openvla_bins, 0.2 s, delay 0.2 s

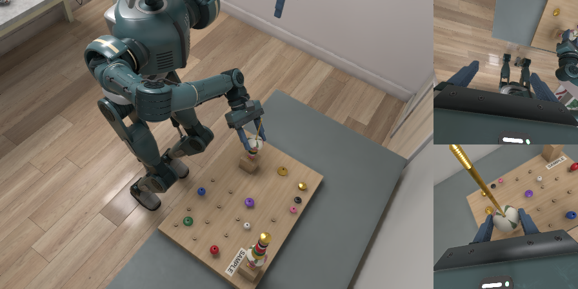R 121 -8 1162, 37 88 29, -80 46 -38, 53. L 216 -427 1118, -7 57 82, -57 65 -50, 110. Base. Camera 1118, 7 -57 -82

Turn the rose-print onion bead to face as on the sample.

128 128 128 124 143 152 117 128 128 128 128 128 128 255 128 128 128
